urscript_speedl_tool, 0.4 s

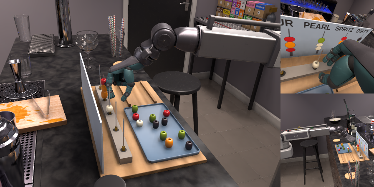R -58 384 703, -11 95 -28, -93 0 37, 27, tips 15 27 122, 24 69 123, 6 68 123, -8 31 78, -18 32 70. Base. Camera 471, 2 47 88, 100 -4 0

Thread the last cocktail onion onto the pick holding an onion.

speedl(in_tool([0.054, -0.177, 0.026, 0.08, 0.00, -0.28]), a=5)
rq_move(181)
set_thumb([0.000, 0.000, 0.000])
set_index([0.000, 0.000, 0.000])
set_middle([0.000, 0.000, 0.000])
set_ring([0.000, 0.000, 0.000])
set_little([0.000, 0.000, 0.000])
set_base([0.000, 0.000, 0.000])
